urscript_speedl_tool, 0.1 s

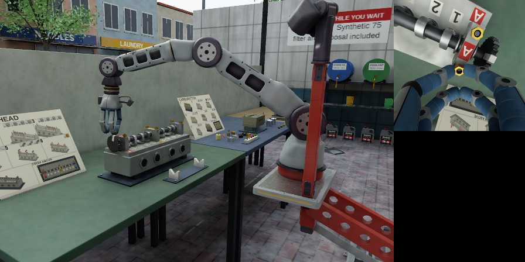R -344 242 1159, -6 100 1, -12 0 -99, 8, tips 18 -12 146, 18 12 146, -18 6 144, -18 -7 144. Base. Camera 441, 0 20 98, 100 -2 0

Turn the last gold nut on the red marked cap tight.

speedl(in_tool([0.005, -0.040, 0.001, 0.14, 0.00, 2.18]), a=5)
rq_move(255)
set_thumb([0.000, 0.000, 0.000])
set_index([0.000, 0.000, 0.000])
set_middle([0.000, 0.000, 0.000])
set_ring([0.000, 0.000, 0.000])
set_base([0.000, 0.000, 0.00])
